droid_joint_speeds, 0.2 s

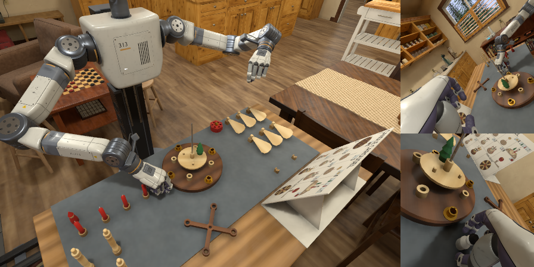R joints 53 51 -69 101 66 -48 1, 553 -177 31, 0 0 -100, 70 71 0, 39, tips 15 20 125, 24 73 126, 6 73 125, -10 40 66, -21 39 60. L joints 36 65 -13 102 113 -70 -40, 517 295 290, 19 -36 -91, -43 81 -41, 18, tips 17 -24 107, 17 -70 108, 7 -44 74, -10 -40 66, -21 -39 59. Torso joints 709. Base. Camera 1019 -356 746, -57 46 -68, 61 79 2

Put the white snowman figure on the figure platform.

[0.00, 0.00, 0.00, 0.00, 0.00, 0.00, 0.00, 0.71, 0.000, 0.030, 0.000, 0.000, -0.031, 0.000, 0.000, -0.023, -0.003, 0.000, 0.000, 0.000, 0.000, 0.000, 0.000, 0.00, 0.00, 0.00, 0.00, 0.00, 0.00, 0.00, 0.81, 0.000, 0.000, 0.000, 0.000, 0.000, 0.000, 0.000, 0.000, 0.000, 0.000, 0.000, 0.000, 0.000, 0.000, 0.000, 0.000, 0.000, 0.000, 0.00]
